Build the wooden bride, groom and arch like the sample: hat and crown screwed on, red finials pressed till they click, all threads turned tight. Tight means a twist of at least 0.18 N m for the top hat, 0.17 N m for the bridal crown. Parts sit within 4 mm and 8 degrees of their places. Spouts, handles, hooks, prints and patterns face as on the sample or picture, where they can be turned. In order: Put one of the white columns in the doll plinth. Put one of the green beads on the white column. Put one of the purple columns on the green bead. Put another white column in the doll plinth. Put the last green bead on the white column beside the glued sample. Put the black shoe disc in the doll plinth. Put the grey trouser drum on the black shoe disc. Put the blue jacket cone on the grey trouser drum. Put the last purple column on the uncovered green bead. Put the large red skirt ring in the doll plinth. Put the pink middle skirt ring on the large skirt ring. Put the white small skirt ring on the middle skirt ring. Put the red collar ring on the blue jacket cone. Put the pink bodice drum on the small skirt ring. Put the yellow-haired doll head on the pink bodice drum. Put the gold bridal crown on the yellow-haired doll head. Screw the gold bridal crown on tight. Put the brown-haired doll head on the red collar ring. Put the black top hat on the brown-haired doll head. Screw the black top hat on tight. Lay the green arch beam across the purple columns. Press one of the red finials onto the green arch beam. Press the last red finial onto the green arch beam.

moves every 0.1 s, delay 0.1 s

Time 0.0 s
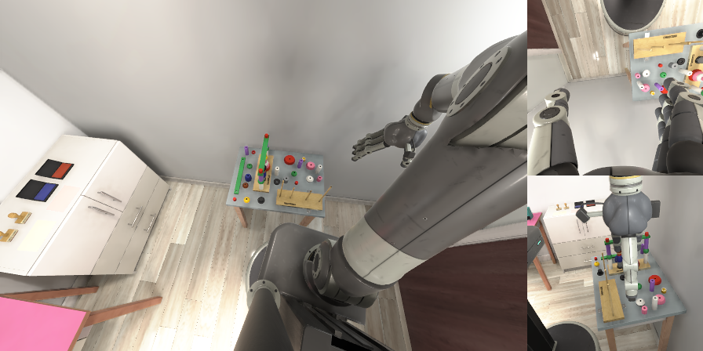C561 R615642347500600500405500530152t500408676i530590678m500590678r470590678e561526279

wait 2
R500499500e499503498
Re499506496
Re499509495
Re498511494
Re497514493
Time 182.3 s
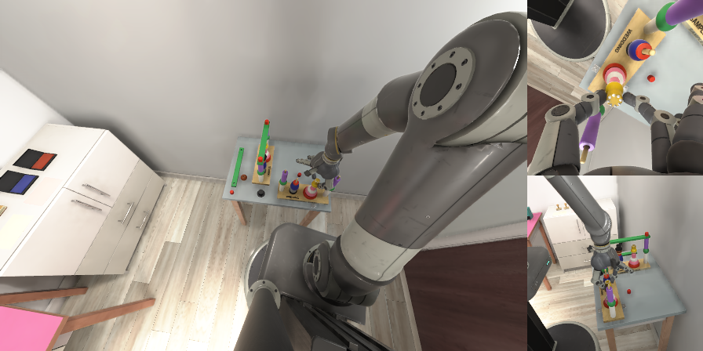C561 R563678340500600500449500586025t500474676i530623658m500523678r470620661e555527285

R500500499500533500500t500518493i500492506m500473488r500493506
R500500499500551500500t500517494i500492506m500475489r500491507
R500500500500554500500t500516494i500492506m500476490r500492506
R499499500500554500500t500515495i500492505m500477491r500492505
R499500500500554500500t500511497i500495503m500483494r500497502
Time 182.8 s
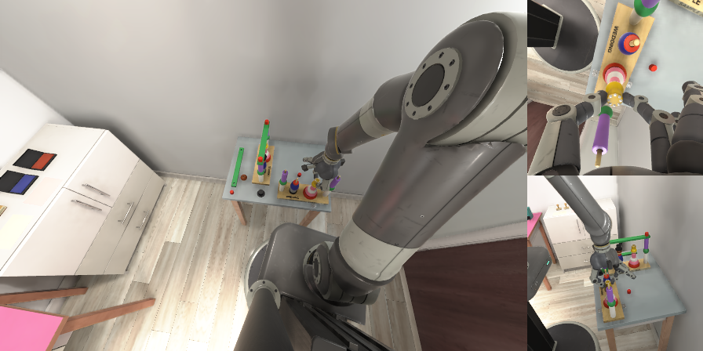C561 R563678340500600500495500600020t500477675i530613666m500520677r470613667e553527285

R499500500500553500500t500504499i500501499m500494498r500502499
R499499500500549500500t500499500i500506496m500501500r500505497
R499500501500531500500t500498500m500502500
Rt500497500m500502500
R500500500
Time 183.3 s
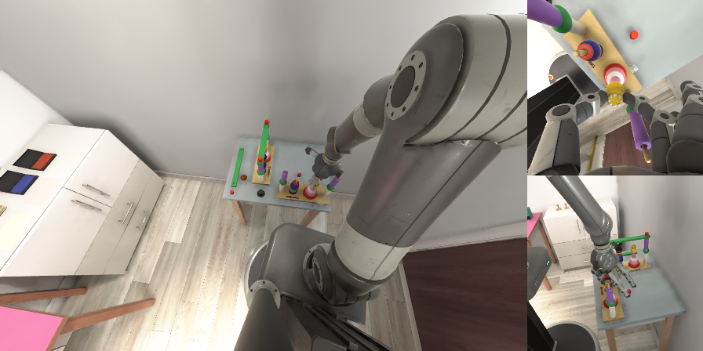C561 R563678340500600500575500566024t500475675i530613666m500522677r470613667e548527286

hold
R500500500500496500500i500502499m500502500r500502498
R500500500500477500500t500499500i500505496m500502500r500505496
R500500500500456500500i500506495m500503500
R501500500500448500500t500499500i500507495r500510492
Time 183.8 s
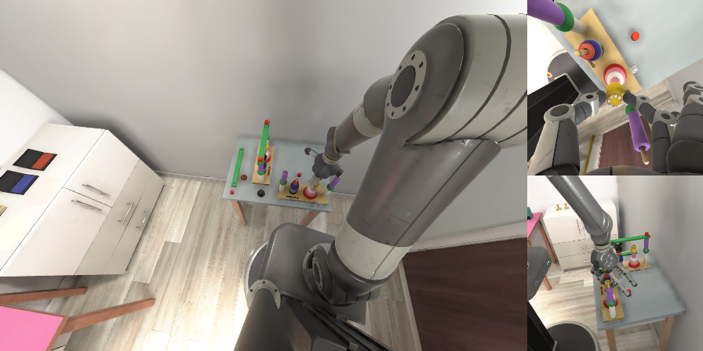C561 R563678340500600500564500576028t500473675i530616664m500524677r470613667e549527286

R501500500500447500500i500506495
R500499500500447500500i500504496m500500501r500508493
R500499500500446500500t500503501i500503498m500497501r500505495
R500500500500446500500t500504501
R500501500500454500500t500504500m500496500
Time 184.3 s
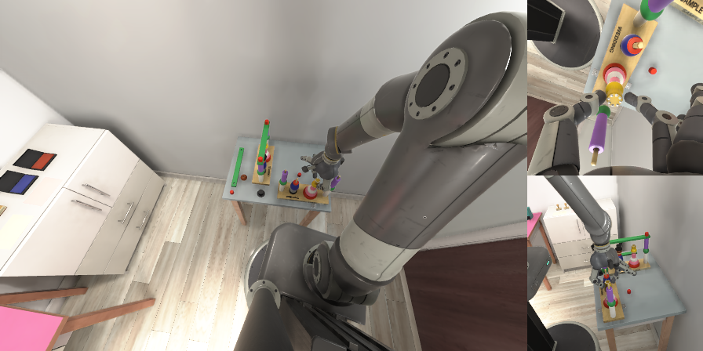C561 R563678340500600500467500595030t500472676i530623658m500526678r470622660e554527285

R500500500500493500500t500507498i500498502m500489497r500502498
R500500500500534500500t500513495i500493506m500479492r500499500
R500500500500551501500t500508497i500493506m500487495r500494505
R500499500500554501500t500508498i500492506m500488496r500493505
R500499500500554500500t500507498i500492506m500490497r500494504
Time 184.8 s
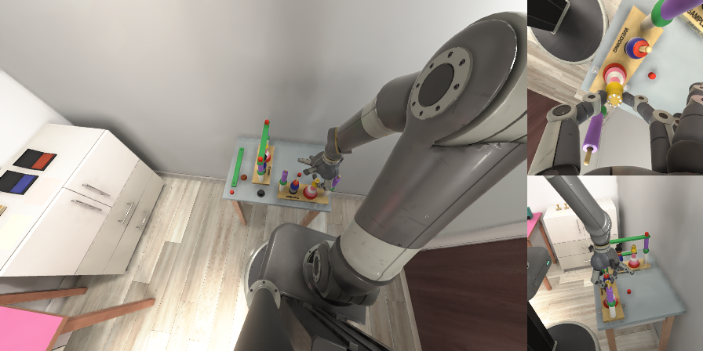C561 R563678339500600500475500597021t500476675i530620661m500521677r470616665e554527285

R500499500500554500500t500505499i500495504m500492498r500497502
R500499500500553500500t500502499i500502499m500497499r500502499e487500502
R500499500500546500500t500499500i500505496m500501500r500504498
R499500500500507500500t500498500m500502500
R500500500500466500500t500497500m500503500
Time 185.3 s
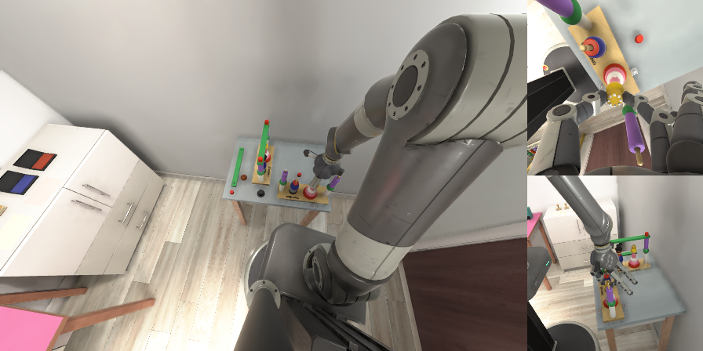C561 R563678339500600500568500574023t500475676i530617663m500522678r470613667e548527286

R501500500500449500500t500497500m500503500
R500500500500446500500t500498499i500503498m500501499
R500500500500446500500i500507495m500501500r500504497
R500499500500446500500t500504500i500511491m500497500r500512490
R500499500500447500500t500507498i500508493m500490497r500510491
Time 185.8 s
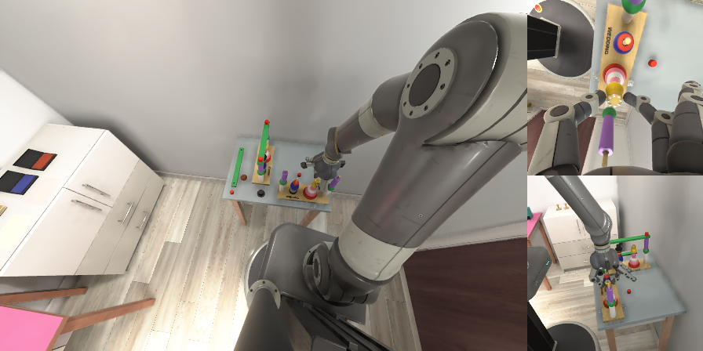C561 R563678340500600500488500599029t500472675i530616665m500525678r470613667e553527285

R500500500500455500500t500502500i500506495m500497500r500508493
R501501500500493500500t500505498i500501498m500491497r500503497
R501500500500533500500t500512496i500496504m500481493r500494504
R500500500500551500500t500519493i500493506m500470487r500493506
R500500500500554500500t500518493i500492506m500472487r500492506
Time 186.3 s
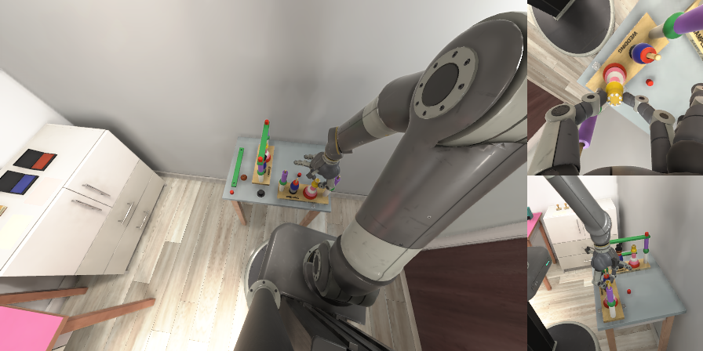C561 R563678340500600500455500589022t500476675i530623658m500521677r470622659e555527285

R500499499500554500500t500518494i500492506m500473489r500492506
R499499500500554500500t500513496i500496503m500481493r500495504
R499500500500553500500t500504499i500502499m500493498r500501499
R499500500500546500500t500499500i500505496m500501500r500505496
R499500500500507500500t500498500m500502500
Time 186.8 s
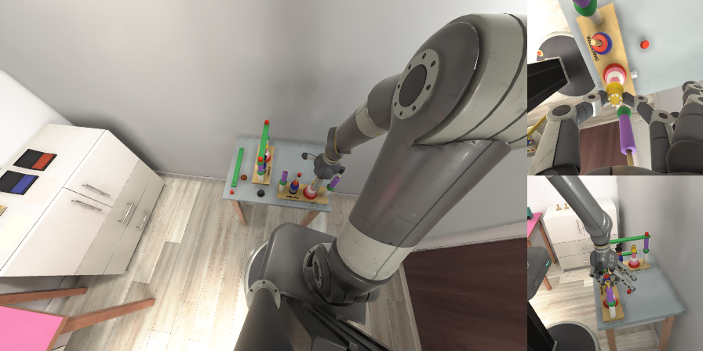C561 R563678340500600500555500584021t500476675i530615665m500520677r470613666e550527286

R500500500500466500500t500497500m500502500
R500500500500449500500m500501499
R500500500500446500500m500499499
R500500500500446500500t500501499
R501499500500447500500t500503501i500506495m500498501r500507495
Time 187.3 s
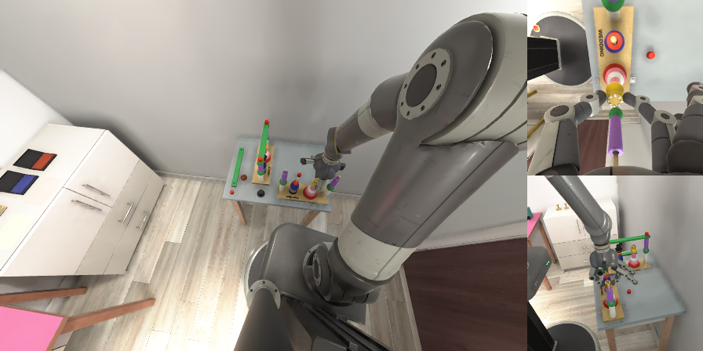C561 R563678339500600500509500600027t500473675i530619662m500523677r470618662e552527285

R500499500500447500500t500502500i500505496m500496500r500506496
R500500500500454500500t500511497i500499501m500482494r500500501
R500501500500492500500t500521491i500492506m500468484r500495504
R500500500500534500500t500522491i500492506m500466483r500491507
R500500500500552500500t500520492i500492506m500470486r500491507
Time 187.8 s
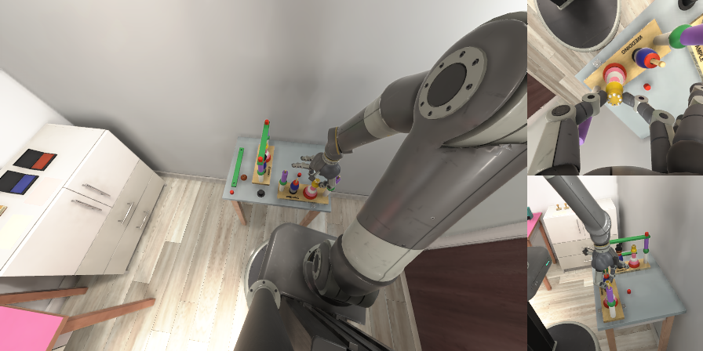C561 R563678340500600500440500580021t500476675i530620661m500520677r470620661e556527285

R500499500500554500500t500519493i500492505m500472488r500494504
R500499500500553500500t500517494i500492505m500474489r500497502e487500501
R500499500500553500500t500513496i500495503m500480493
R500499500500553500500t500504499i500502499m500493498r500503498
R500500500500550500500t500499500i500505497m500501500r500505497
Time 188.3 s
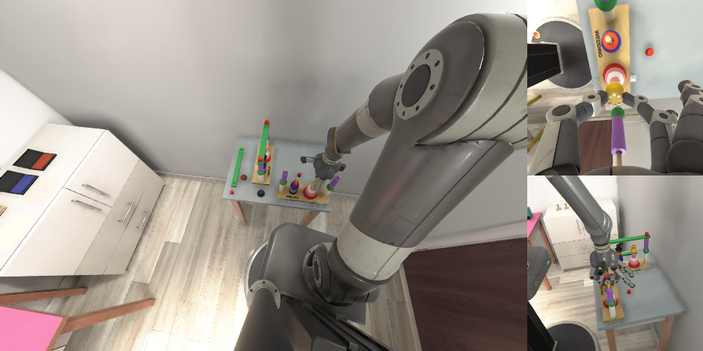C561 R563678339500600500536500593021t500476675i530609668m500520677r470606672e550527286

R499500500500531500500t500498500i500505497m500502500
Rt500498499m500502499
R500500500
hold
R500500500500496500500t500499500
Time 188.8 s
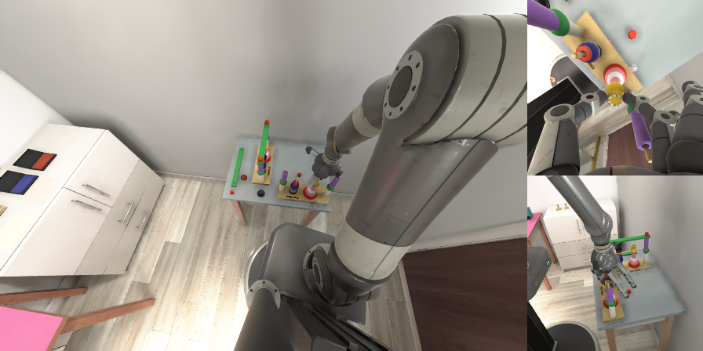C561 R563678340500600500575500566026t500473675i530613666m500523677r470610669e548527286

R500500500500477500500t500501500
R500500500500456500500
R501500500500448500500
R501499500500447500500t500497501i500511491m500502501r500514488
R500499500500447500500t500498502i500511492m500503502r500510492
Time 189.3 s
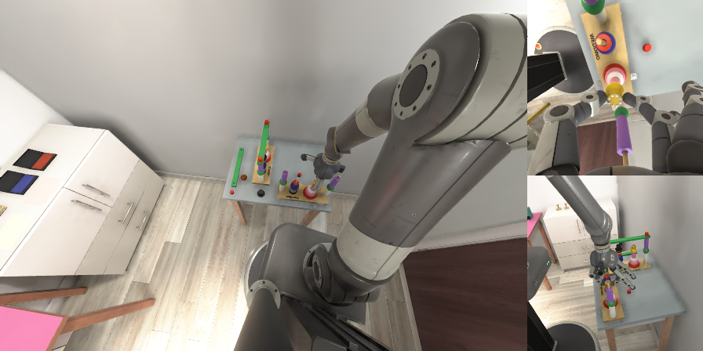C561 R563678340500600500529500596026t500474674i530614666m500523677r470610669e551527286

R500500500500446500500t500497501m500499501r500513489
R500501500500447500500t500504499i500502498m500493498r500505496
R500500500500454500500t500518494i500495504m500474490r500498502
R500500499500493500500t500504500i500501499m500499500r500502499
R500500499500534501500t500504499i500501499m500493498r500500499
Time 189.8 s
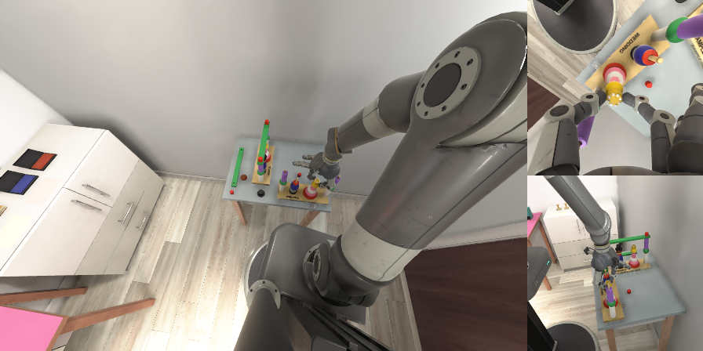C561 R563678340500600500435500576022t500475675i530622659m500520677r470623658e556527284

R500499500500551501500t500513495i500496503m500476490r500499501
R500500500499554500500t500523490i500492506m500463481r500494505
R500500499499554500500t500520492m500467484r500492506
R500499499500554500500t500516495m500476490r500494504
R499499499500554500500t500505499i500502499m500492498r500501499
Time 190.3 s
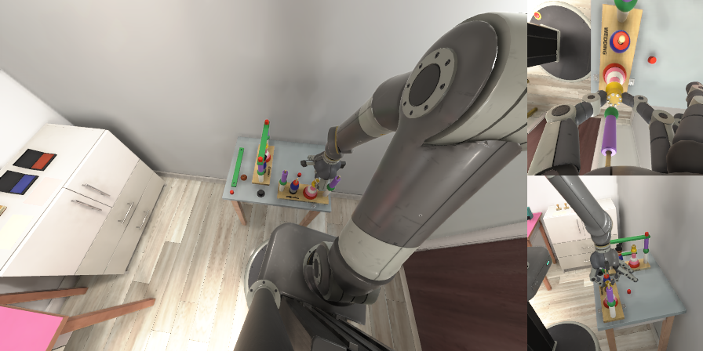C561 R563678340500600500516501599020t500476675i530617663m500519676r470617664e552527285

R499499500500546500500t500499500i500505497m500501500r500506496
R499500500500507500500t500497500m500502500
R499500500500466500500t500497500i500502498m500502500
R500500500500448500500i500501498
R500500500500446500500t500499500i500503497
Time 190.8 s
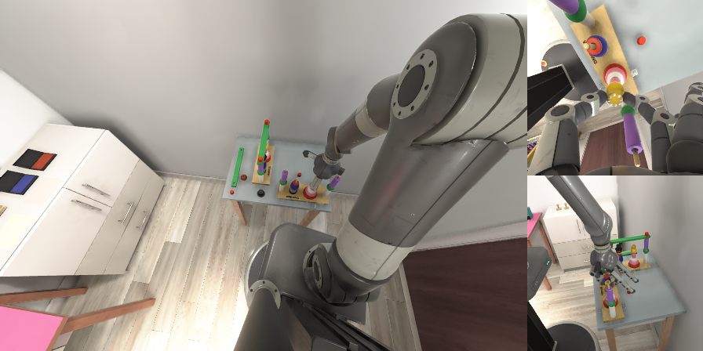C561 R563678339500600500549500587026t500473675i530621660m500523677r470618663e550527286

R500500500500446500500t500501499i500502498m500499499
R500499500500446500500t500503501i500507494m500501501r500507494
R501499500500447500500t500503501
R501500500500455500500t500503501i500507494m500502501
R500501500500493500500t500508497i500502498m500484495r500501499e498500501
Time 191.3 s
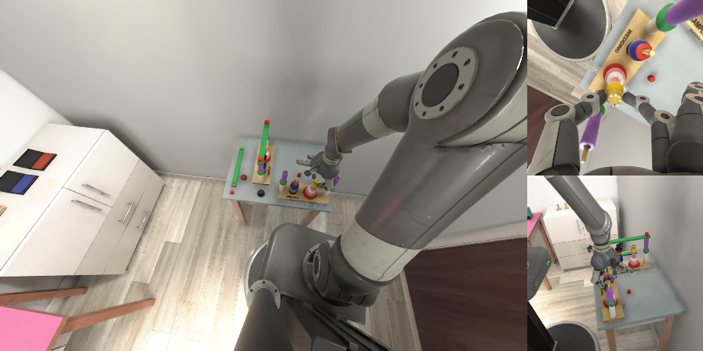C561 R563678340500600500449500586026t500474676i530621661m500524678r470622660e556527285

R500500500500533500500t500518492i500497502m500469486r500496504
R499500500500551500500t500520491i500492507m500466484r500491507
R500499500500555500500t500516493i500492506m500474488r500492507
R500499500500554500500t500515495i500492506m500476491r500491507
R500499500500553500500t500511497i500496503m500482494r500497502
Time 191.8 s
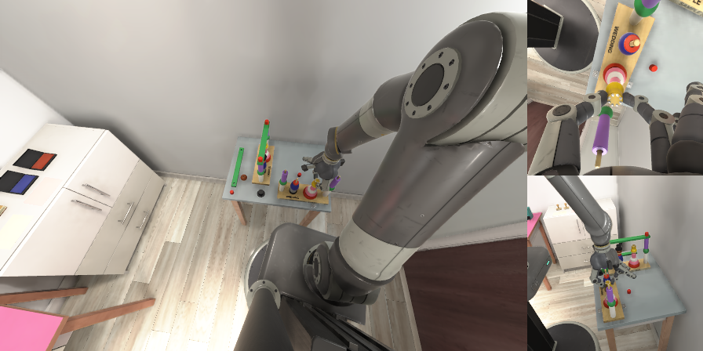C561 R563678339500600500496500600020t500477675i530617663m500520677r470614666e553527285

R500499500501553500500t500504499i500502498m500494498r500502498
R500499500500546500500t500499500i500505496m500501500r500505496
R499499500500508500500t500498500m500502500r500507495
R500500501500466500500t500497499m500503499
R500500500500448500500
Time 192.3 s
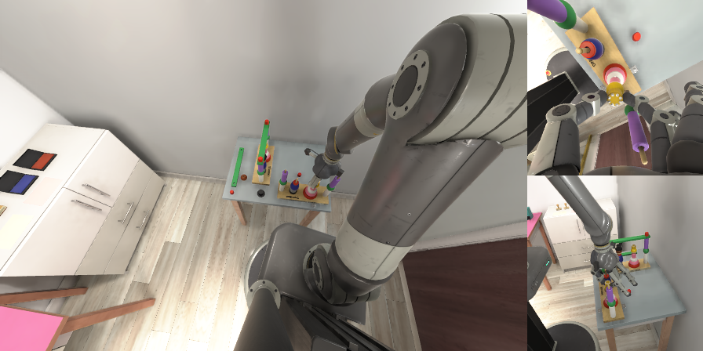C561 R563678339500600500564500577024t500475676i530617663m500523678r470611668e549527286

R500500500500446500500t500500499m500501499
R500500500500447500500
R501500500500447500500t500502501i500507494m500498501r500509492
R501499500500447500500t500502501
R500499500500454500500t500502501i500506495m500498501
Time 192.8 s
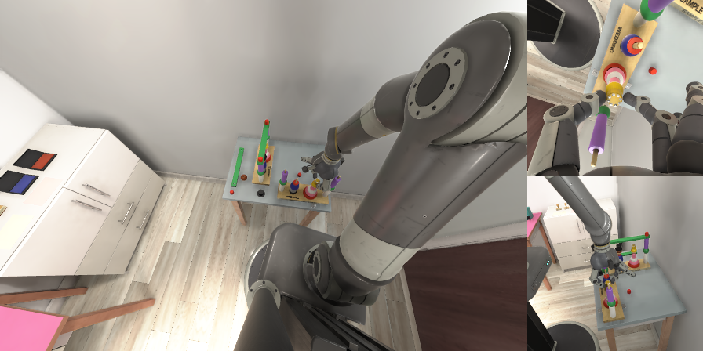C561 R563678340500600500468500595027t500473675i530619662m500524677r470617664e555527285

R500500500500492500500t500502500i500502499m500497499r500505496
R500501500500534500500t500511496i500495504m500483493r500501499
R500500500500552500500t500519492i500493506m500471487r500496503
R500500499500554500500t500519492i500493506r500492507
R499499500500554500500t500519493i500492506m500473489r500492506
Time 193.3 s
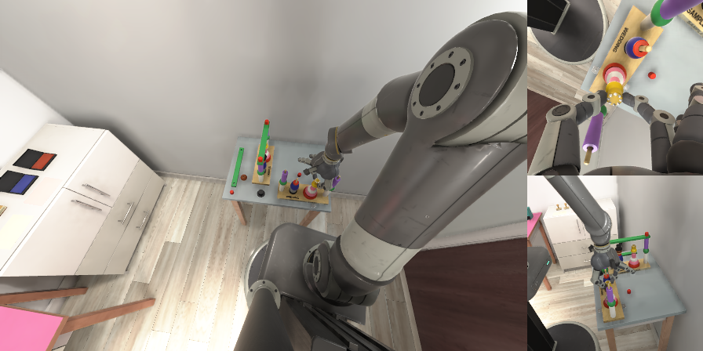C561 R563678340500600500475500597021t500476675i530621660m500520676r470621660e554527285

R499499500500553500500t500514495i500495504m500480492r500495503
R499499500500553500500t500505499i500500499m500493498r500502498
R499499500500550500500t500499500i500505496m500501500r500506495e487500501
R499499501500530500500t500498500m500502500r500506496
R499499501500509500500t500497500m500502500
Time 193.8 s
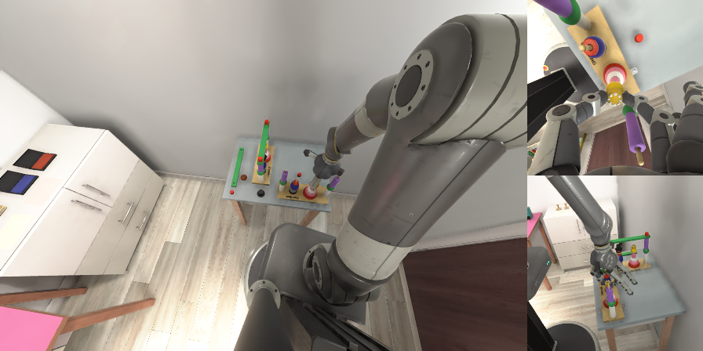C561 R563678339500600500570500572022t500475675i530616664m500521677r470616664e548527286

R500500500500501500500
hold
R500500499500496500500i500501499m500501500r500500499
R500500500500477500500
R500500500500456500500m500501500r500501499
